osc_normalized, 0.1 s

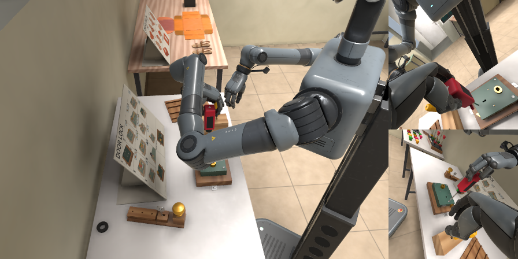R 425 -156 204, 1 1 -100, 17 99 1, 24, tips 17 26 124, 25 67 125, 6 67 125, -13 40 67. L 452 25 263, 0 -1 -100, 80 60 0, 36, tips 16 -20 123, 26 -72 125, 6 -72 125, -13 -42 56. Base. Camera 22 803 1005, 40 -61 -69, -84 -54 -1

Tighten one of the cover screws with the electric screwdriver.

[0.000, 0.000, 0.000, 0.000, 0.000, 0.000, 0.49, 0.000, 0.000, 0.000, 0.000, 0.000, 0.000, 0.000, 0.000, 0.000, 0.000, 0.000, 0.000, 0.003, 0.000, -0.009, 0.000, 0.000, 0.000, 0.57, 0.000, 0.000, 0.000, 0.000, 0.000, 0.000, 0.000, 0.000, 0.000, 0.000, 0.000, 0.000, 0.000, 0.000, 0.000]
